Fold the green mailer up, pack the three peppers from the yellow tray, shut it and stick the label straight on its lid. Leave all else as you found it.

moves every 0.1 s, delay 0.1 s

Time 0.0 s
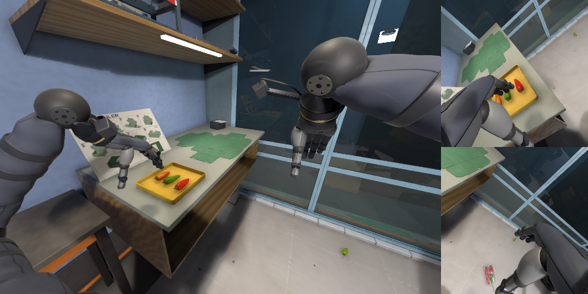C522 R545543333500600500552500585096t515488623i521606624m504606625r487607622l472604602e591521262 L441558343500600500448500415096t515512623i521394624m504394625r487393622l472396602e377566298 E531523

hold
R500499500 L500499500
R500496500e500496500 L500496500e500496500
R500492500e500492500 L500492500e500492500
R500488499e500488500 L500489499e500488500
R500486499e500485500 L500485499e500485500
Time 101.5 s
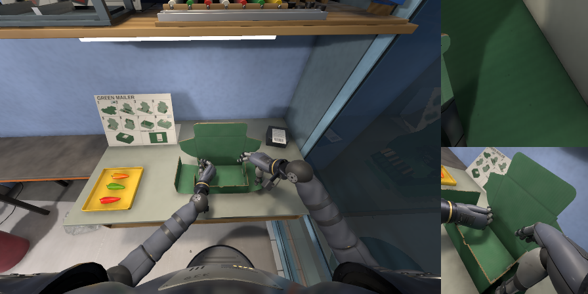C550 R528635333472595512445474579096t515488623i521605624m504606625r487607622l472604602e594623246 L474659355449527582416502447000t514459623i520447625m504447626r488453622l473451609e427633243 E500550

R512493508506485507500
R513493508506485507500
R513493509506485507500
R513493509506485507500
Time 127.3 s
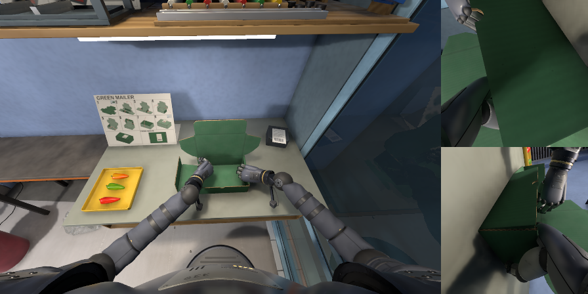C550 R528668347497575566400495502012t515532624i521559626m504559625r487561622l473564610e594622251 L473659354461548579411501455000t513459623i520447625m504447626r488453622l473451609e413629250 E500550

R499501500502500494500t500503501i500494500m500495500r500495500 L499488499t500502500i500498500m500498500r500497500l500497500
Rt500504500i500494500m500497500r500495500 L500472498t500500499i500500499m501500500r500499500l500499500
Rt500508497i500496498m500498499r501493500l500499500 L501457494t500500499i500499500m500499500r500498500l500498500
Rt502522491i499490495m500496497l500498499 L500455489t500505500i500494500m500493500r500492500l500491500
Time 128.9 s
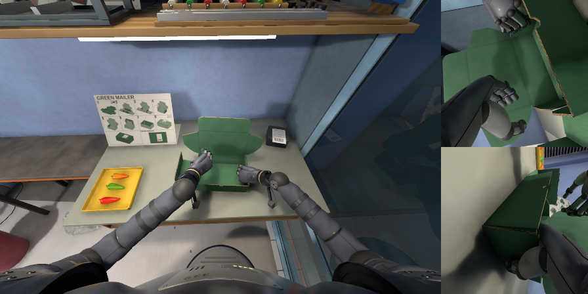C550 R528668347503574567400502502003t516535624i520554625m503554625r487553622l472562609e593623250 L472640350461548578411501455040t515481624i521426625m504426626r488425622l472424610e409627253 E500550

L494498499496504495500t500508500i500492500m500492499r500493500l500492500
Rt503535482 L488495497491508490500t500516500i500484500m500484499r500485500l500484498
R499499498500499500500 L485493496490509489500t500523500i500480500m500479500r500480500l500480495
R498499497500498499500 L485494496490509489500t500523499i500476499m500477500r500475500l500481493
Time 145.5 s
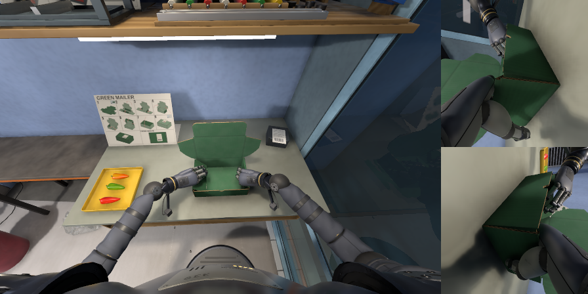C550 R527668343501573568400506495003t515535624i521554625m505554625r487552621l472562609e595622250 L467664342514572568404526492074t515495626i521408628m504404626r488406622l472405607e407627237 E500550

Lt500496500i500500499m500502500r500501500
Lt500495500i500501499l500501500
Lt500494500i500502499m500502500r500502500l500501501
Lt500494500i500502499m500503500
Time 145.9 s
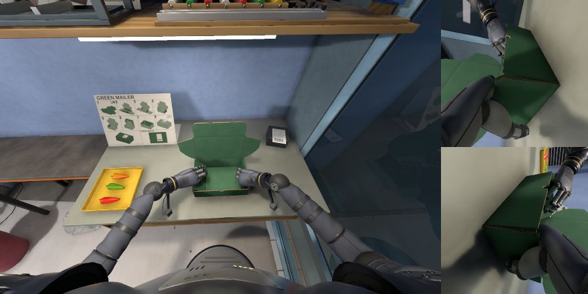C550 R527668343501573568400506495003t515535624i521554625m505554625r487552621l472562609e595622250 L467664342514572568404526492067t515490626i520410628m504405626r488406622l472405607e407627237 E500550

Lt500494499i500503498r500502500l500502501
Lt500494499i500503498m500503499
Lt501492498i500507497m500505499r500504500l500502501
Lt501486496i500514497m500512499r499511500l500510501
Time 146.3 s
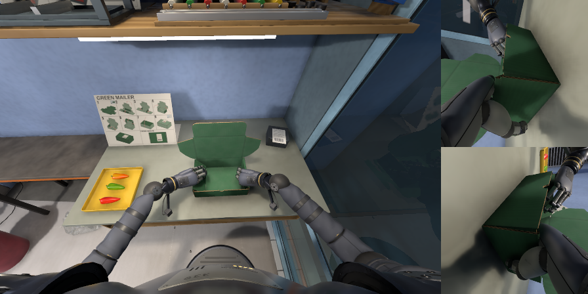C550 R527668343501573568400506495003t515536624i521554625m505554625r487553621l472562609e596622250 L467664342514572568404526492055t515481625i521413627m504409625r488409622l473408608e407627237 E500550

Lt501485496i500516498m500513499r499513500l500512501
Lt501485496i500517498m500513499r500513500l500512500
Lt501487496i500516498m500511499r500511500l500509500
Lt501488496i500516497m500510499r500509500l500508500
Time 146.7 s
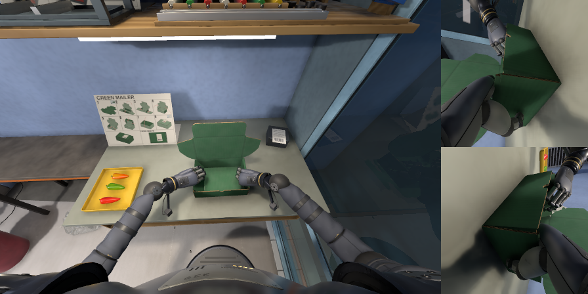C550 R527668343501573568400506495003t515536624i521554625m505554625r487553621l472562609e596622250 L467665342514572568404526492026t516466621i521425625m504425624r487424622l473422609e407627237 E500550

Lt501487496i500516497m500508500r500507500l500507500
Lt502485495i499516497m500508499r500505500l500505500
Lt502483493i499517496m500508498r501505499l500504500
L499499500t502480493i499517496m500509498r501505498l500504500
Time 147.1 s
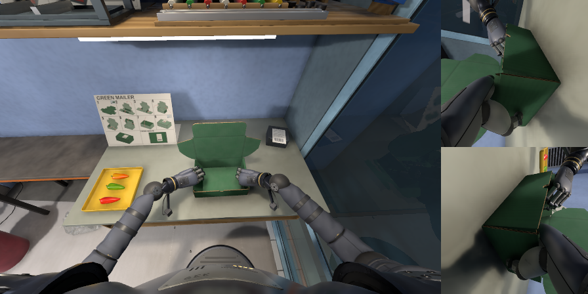C550 R527668343501573568400506495003t515536624i521554625m505554625r487553621l472562609e596622250 L467665342514572568404526492021t516465622i521429625m504429625r487430622l473430609e407627237 E500550

Lt503479492i499518495r500505498
Lt503478491i499518495m501509498l500502500
Lt504477490i499519495m501510497r500504499l500502499
Lt504476490m500511497
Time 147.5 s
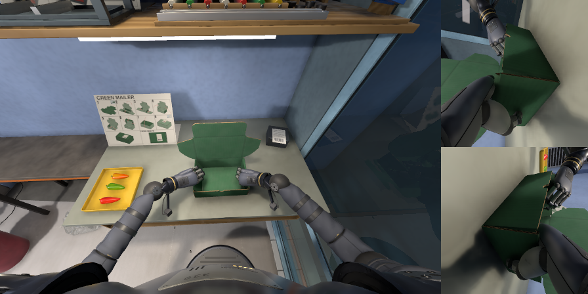C550 R527668343501573568400506495003t515536624i521554625m505554625r487553621l472562609e596622250 L467665342514572568404525492018t515464622i521431625m504431625r487431622l473433610e407627237 E500550

Lt504474489i499519494r501504499
Lt505473488i499520494m500511497r501505499
hold
hold
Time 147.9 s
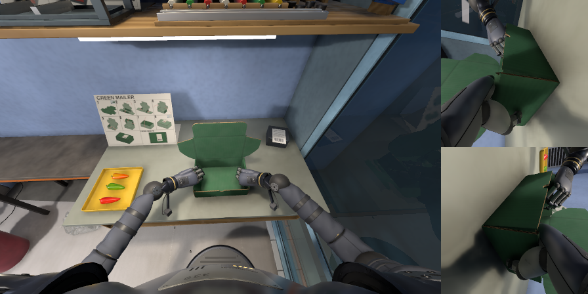C550 R527668344501573569400506495003t515536624i521554625m505554625r487553621l472562609e596622250 L467665342513572568403525492015t515463622i521433626m504432625r488432622l473432609e407627237 E500550

hold
hold
L500499500
L500498501
Lt506474487m501511495l500502500
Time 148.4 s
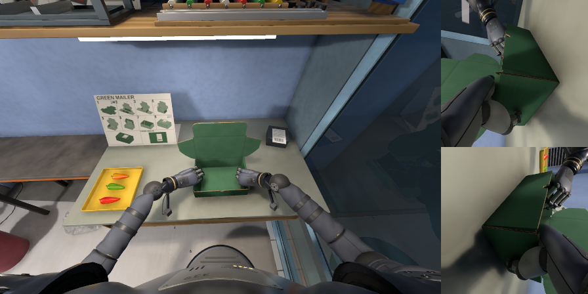C550 R527668344501573568400506495003t515536624i521554625m505554625r487552621l472562609e596622250 L467664342513572568403525492015t515463622i521433626m504432626r488432622l473432609e407627238 E500550

L500499501501500499500
L499499501
L499499500500500499500
L500499500
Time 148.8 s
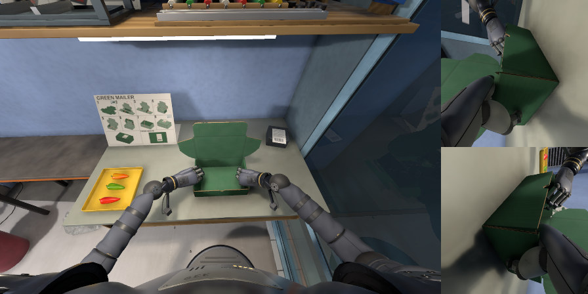C550 R527668344501573568400506495003t515536624i521554625m505554625r487552621l472562609e596622250 L467664342514572568403525493014t515462621i521433626m505432625r488432622l473432609e406627238 E500550

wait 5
Lt507474488r500505499l500503500
hold
hold
hold
Lt504486495i500509497m500506498r500503499l500501500
L500500500t500499500i500499500m500500501r500499500l500499500
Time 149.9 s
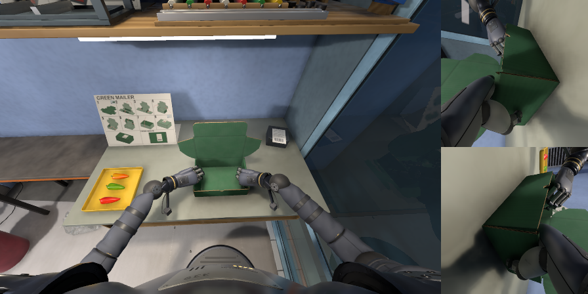C550 R527668343501573568400506495003t515536624i521554625m505554625r487552621l472562609e596622250 L467664342514572568403525493014t516463622i521433626m505433625r488432622l473432609e406627238 E500550

Lt500494499i500508498m499503499r500503499l500501500
Lt502480493i499517495m500508497r500505499
L499501499t504469485i499523492m500512495r500506498
Ll499502499
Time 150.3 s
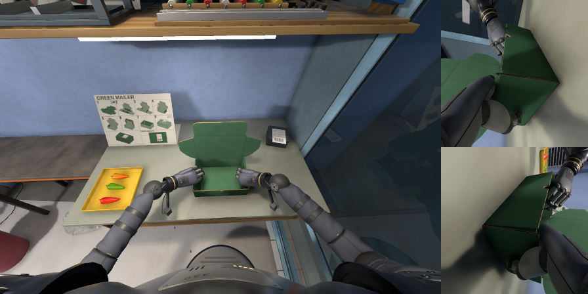C550 R527668343501573568400506495003t515536624i521554625m505554625r487552621l472562609e596622250 L467664342514572568404525493013t515462622i521435625m504433625r487432622l473432610e406627238 E500550

L500500500t505470485r500506498
Ri499481491l501499500 Li499519493l500503500
L501498500l500503500
hold
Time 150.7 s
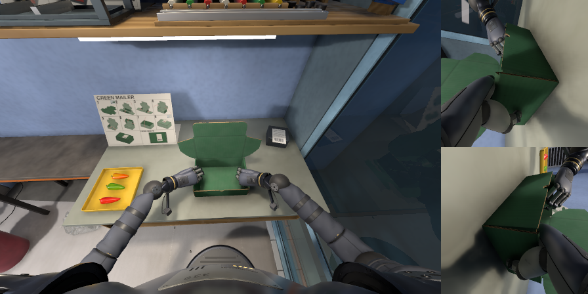C550 R527668343501573568400506495003t515536624i519554625m505554625r487552621l472562609e596622250 L466665343514572568403525493012t514462622i521436625m504434625r487433622l473432609e406627238 E500550

hold
L500499500
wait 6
Lt507470484r501505499l499503500
hold
hold
Lt506471485l500504499
hold
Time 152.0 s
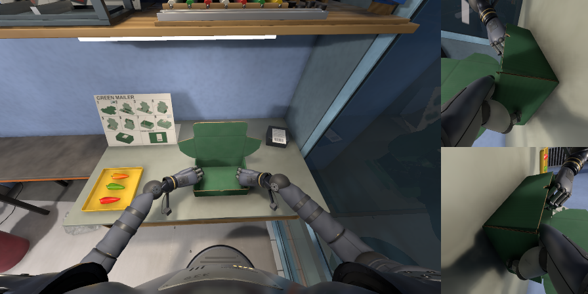C550 R528668343501573568400506495003t515536624i519554625m505554625r487552621l473561609e596622250 L466664343514572568403525493012t515462622i521436625m504434625r488433622l473432609e406627238 E500550

Lt506472486i500518494
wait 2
L500503500t503485494i499509497m500504498r500503499l500502500
L500507500t499500500i499500500m499500500r499500500l499500500
Rt502535482r502492496 L501509500t500501500i499499500m500498500r500498500l500498500
L500511499t500502500i500498500m500498500r500497500l500497500
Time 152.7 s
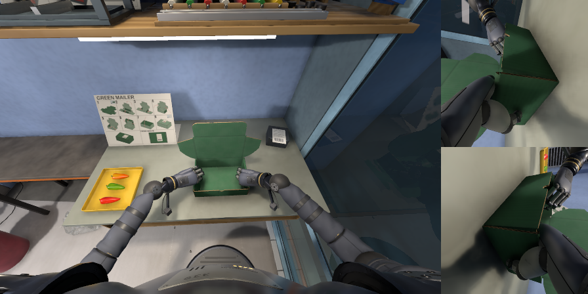C550 R528668343501573568400506495003t515536624i519554625m505554625r487552621l473561609e595622250 L467665343514572568404525493015t514463622i521434626m504433625r487432622l472431609e406627238 E500550

L500513499500500501500t501502500i500498500m501498500l500497500
L499515499l500499500
L499515498500501502500m500499500r500501500
L499516498501501503500i500500499r500502500l500501500
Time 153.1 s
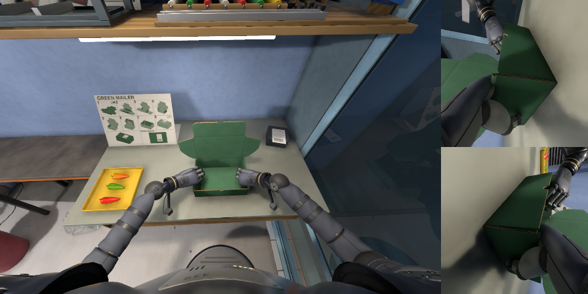C550 R527668344502574568400507495003t515536624i519554625m505554625r487553621l473561609e595622251 L467667343514573567404526492020t514466623i521431626m504430625r487429622l473429609e406627240 E500550

R499500502502499501500 L499516499502501503500i500501499
L499516499m500501499
L499516499503501502500t501499499m500503500
Lm500503500
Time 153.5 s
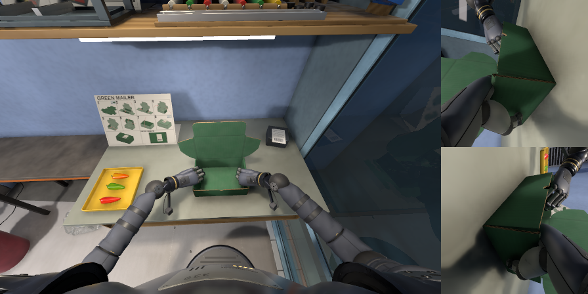C550 R527668344502574568400507495003t515536624i519554625m505554625r487553621l473561609e595622251 L467667343512574566403524491020t514466623i521432625m504430625r487431622l473429609e407628240 E500550

Lr501501500
Li500501501
hold
R500500501 L498512499t501508502i500503500r499505500l500504500
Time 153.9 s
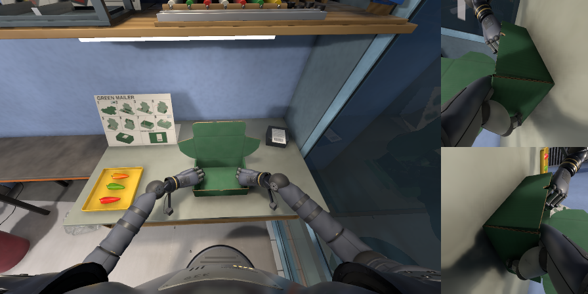C550 R527668344502574568400507495003t515536624i519554625m505554625r487553621l473561609e595622251 L467668343512575566403523491019t514466622i521432626m504432625r488431622l473429609e407628240 E500550

L498510499504502499500i500507499r499506500l500505500
L498507500504501498500t501500501i500505499m500501500r500502499l500507500
L497503500504501498500t502482495i500510497m500505498r501505498l500501500
L497498499t503469488i499516494m500508497r501506498l500502500
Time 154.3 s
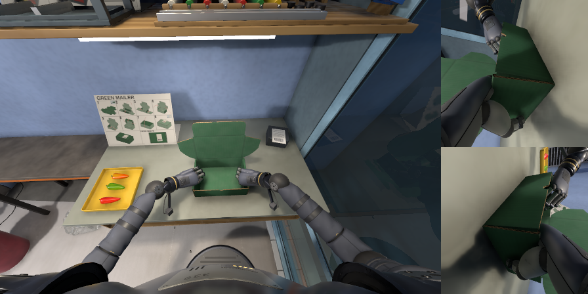C550 R527668344501574568400506495003t515536624i519554625m505554625r487553621l473561609e595622251 L467667343513574566404525491020t516470623i521436625m504433625r488434622l473434609e406627239 E500550

L497494500t503470486i499517493m500508497l500503499
L498492500t503470486i499516494m500507498
Rt501534482m500494497r502493496 L500492499t503470486i500512496m500505499r500504499l500504499
L500494499502501499500t504470486i500509497r500504499
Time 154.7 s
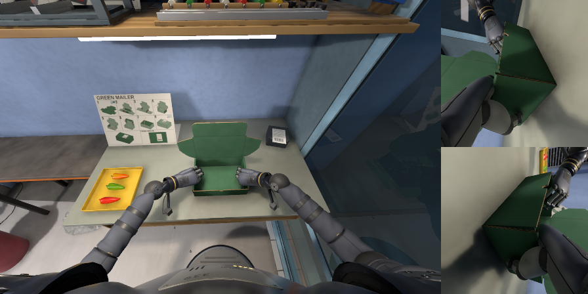C550 R527667344501573569400506495003t514536624i519554625m505554625r487553621l473561609e596622250 L467665343513573567404525492006t516464622i520446622m504441623r488438621l473434609e406627238 E500550

Lt504469485i500510497m500504500
Ri501480491r500495497 Lt504468484i500511496m500505499
Lt504467484i500512496m501506499r500505498l499504500
Lm501506498
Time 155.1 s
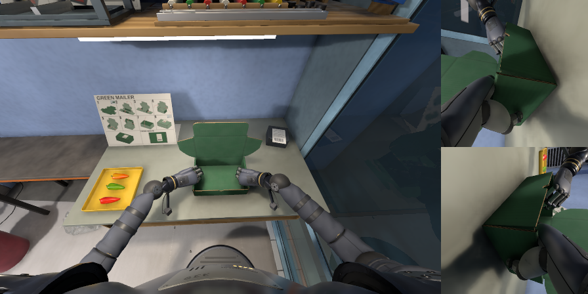C550 R527667344500572569400506494003t514536624i519555625m504554625r488553621l473561609e596622250 L466664343513573568403524492005t516464623i521446624m504441624r488438621l473433609e406627238 E500550

hold
Ll499506499
hold
Lt504467483
hold
Ll499506499
hold
L501504500
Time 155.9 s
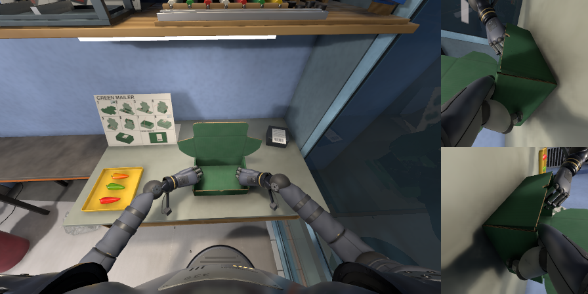C550 R527667344500572569400505495003t514536623i520555626m504555625r487553620l473561609e596622250 L466664343513573568403524493005t516464623i522446624m505442624r488438621l473434609e406627239 E500550

L500508500
Rt502534483m500493497r501495498 L501508499
L500507499
L500509499
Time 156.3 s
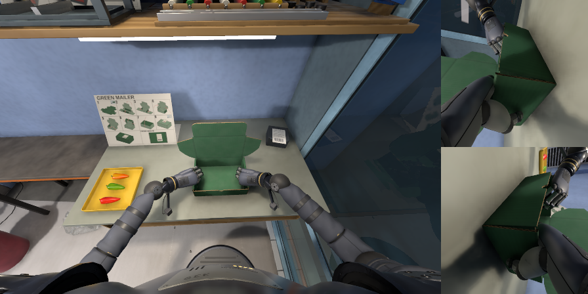C550 R527668344500573569400506495003t514536624i520555626m504555625r487554621l473561609e596622250 L467666343513572568403525492005t516464623i522446624m505442624r488438621l473434609e406627239 E500550

L500509499l500506499
L500509498
hold
Li498514493m500507497r500504499l500504499
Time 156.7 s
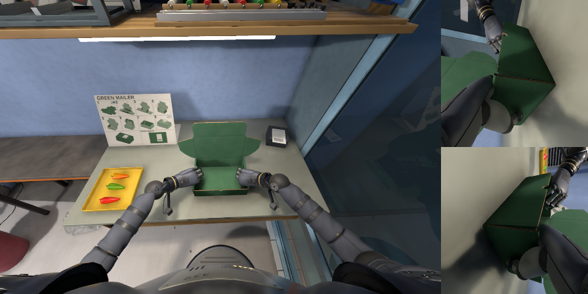C550 R527668344501573568400506495003t515536624i520555626m504555625r487554621l473561609e595622250 L466667343513573567403525491005t516464623i522446624m505442624r488438621l473434609e406627240 E500550

hold
Lt504470486i499513494m500506497
L499509498t503476490i500509496m500504498r501503499l500503500
L499511498t502480492i500507497m500503499
L499513498t502483494i500506498m500502499r500502499l500502500
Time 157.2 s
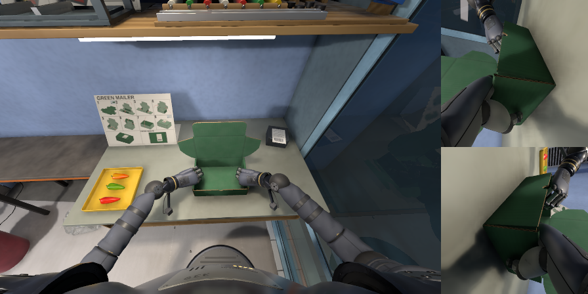C550 R527668344501573568400506495003t515536624i520555626m504555625r487554621l473561609e595622251 L466667343513574566404525491005t515464623i521446624m504442624r488438622l472433610e406627240 E500550

L499514498t502485495i500505498l500503499
L499514498t502487496i500504499m500502500
Lt502488496i499503499r500502499l500503499
L499514497t502489497m500501500l500502500
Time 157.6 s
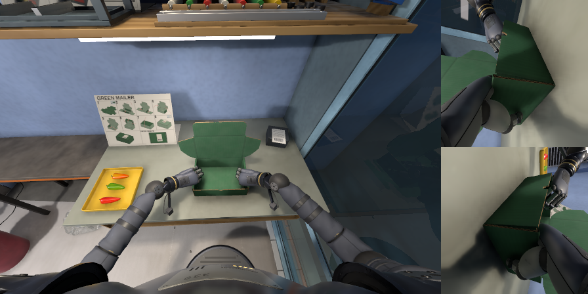C550 R527668344501574567400506495003t515536624i520555626m504555625r487554621l473561609e595622251 L466668344513574566404525490006t515464623i521445624m504441625r487437621l473433609e406627240 E500550

Li500503499
Lt502490497r500501500l500502500
hold
L499514497i500502499
hold
Lt501491497r500502499
hold
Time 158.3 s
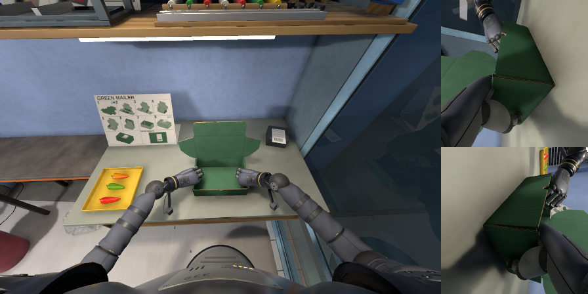C550 R527668344501574567400506495003t515536624i520555626m504555625r487554621l473561609e595622251 L466668344512574566403524491006t515464623i521445624m504441625r487437622l473433610e406627241 E500550

Rt501533483i499479490r501496498 Lt501493498
L499515497503502499500t500498500i500501500m500501500r500501500l500501500
L499515497503502500500t500501500i500499500m500499500r500499500l500499500
Ri498480491 L499516497503501501500t500502500i500497500m500497500r500497500l500497500
L499517497504501502500t500503500i500496500m500496500r500496500l500496500
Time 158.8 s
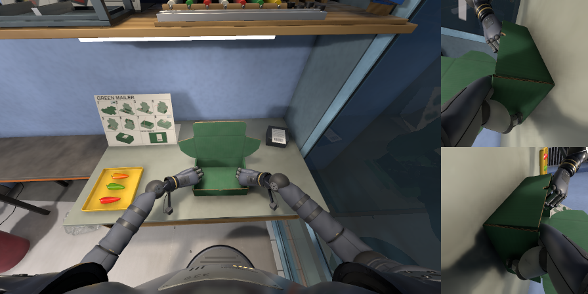C550 R527668344501574567400506495003t516536624i521555626m504555625r488554621l473561609e595622251 L466668344512575565403524490010t515466624i521443624m504439625r487436622l473432610e406627241 E500550

Lt500505500i500494500m500495500r500495500l500495500
Ri499479490m501492496 L500517497t500505500i500493500m500496500r500498500l500499500
Li500494501l500502500
L499517497t500503501i500496501m500498501
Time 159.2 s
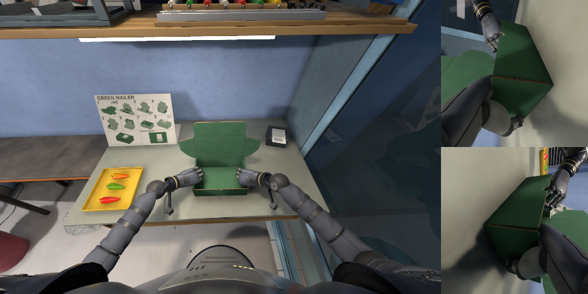C550 R527668344501574567400506495003t516536624i521555626m505555625r488554621l473561609e595622251 L467668344511575565403523490021t515471624i521436625m504434625r487432622l473429610e407627241 E500550

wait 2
Li500499500
hold
Rt500531485i498481491m500493497r500497499 L499516497t501495500i500504500m500505500r500504500l500504500
R500500502502500502500t499528487i499483492m500494497 L500514497504503505500t501494500m500506500r500505500l500505500
R500499501501501504500t498526489i497486494r500498499 L501511497504503508500t500494500i500504500m500506500r500505500l500506499
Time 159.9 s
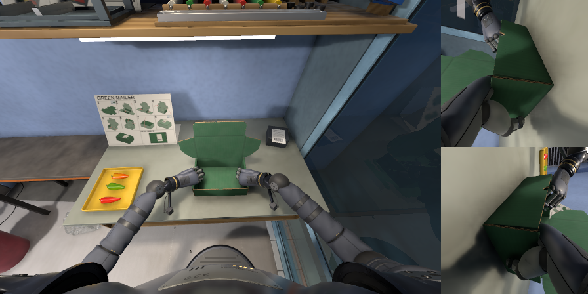C550 R527668344501574567400506495003t516536624i523555626m505555625r488554621l473561609e595622251 L466668344511575565403523490023t515472625i521434625m504434626r487433622l473431610e407627241 E500550

R501500500500502505500t497525489i495490495m500495498 L502508497505502509500t500495500i500505500m500506500r500505500l500500499
R501499500500502505500t497524490i496489495m500496498 L502505496504501510500t500495500m500506500r500501500
R502499500500501505500t498523491i498487495 L502502496503501510500t500495500i500505500m500501499
R501499501500501505500t498522491 L501500499503500509500t500495500i500505500
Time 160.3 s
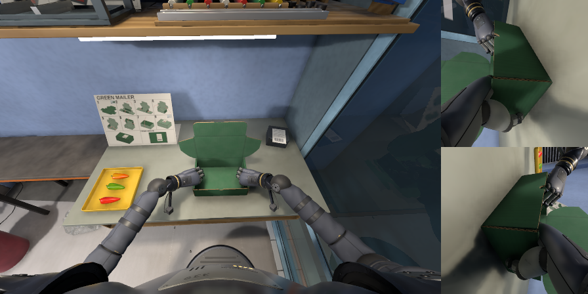C550 R528668343499574567400500499004t515536624i522555625m504555625r487555621l473561609e597622248 L467668342503576565401510492009t515465625i521441625m504441627r487438622l473433609e409628240 E500550

R496499508t498522491i498488495r501497499 L497500507503499506500t500500499i500505500
R491499516 L492500515t500492497i499504498m500506498r501502499
R489500520t499521491m500495498 L488501520t501483493i499508496m500507498
R489501521t499521492 L488501520t502476491i499511495m500508498r500503499
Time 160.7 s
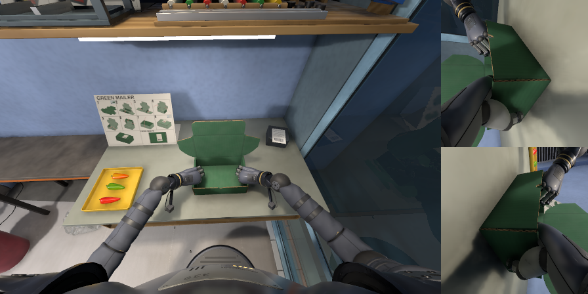C550 R526667348497574567400496500004t514535624i521554625m504556625r487556621l473561609e593623254 L465667347497575567400504492006t515463624i521443626m504442625r488438621l473433609e409628244 E500550

R489500520500499500500 L489501519
R490499518 L490500518m501508497r500501500
R494500511 L494500511t502479491r500501500
L497501504i499512495e503501501
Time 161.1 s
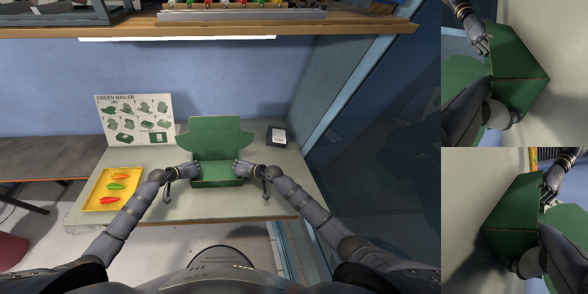C550 R521667356497574567400496499004t514535624i521554625m504555625r487556621l473561609e589623260 L460667354497575567400503492004t515461624i521443625m504442626r487440621l473433609e408627250 E500550

R500500500 Le504502498
hold
hold
Re489507493
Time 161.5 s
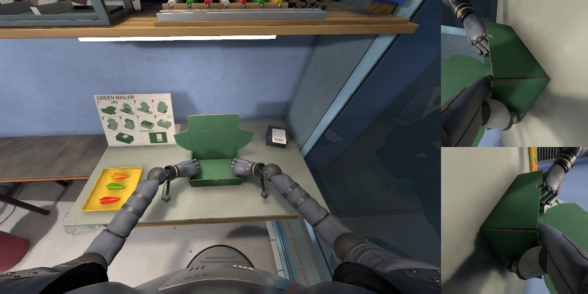C550 R521667357497574567400496499004t514535624i521554625m504555626r487556621l473561609e589623261 L460668355497574567400503492004t515461624i520443625m505442626r487440621l473433609e409627250 E500550

R500500500e478513487
Re473515486
Re471514487
Rt500521492e468513487
